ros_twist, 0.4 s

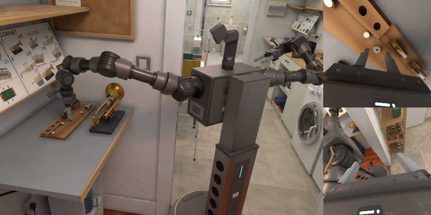R 197 -428 301, 32 81 -49, 87 -46 -18, 110. L 405 765 57, 0 0 -100, 99 -13 0, 46. Base. Camera -888 944 699, 78 -46 -43, -49 -87 5

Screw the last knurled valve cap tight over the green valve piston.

right_twist: {linear: {x: 0.000, y: 0.000, z: 0.000}, angular: {x: 0.00, y: 0.00, z: 0.00}}
right_gripper: {position: 0.110}
left_twist: {linear: {x: -0.001, y: 0.004, z: -0.039}, angular: {x: -0.02, y: 0.01, z: 0.00}}
left_gripper: {position: 0.035}
cmd_vel: {linear: {x: 0.000, y: 0.000}, angular: {z: 0.000}}
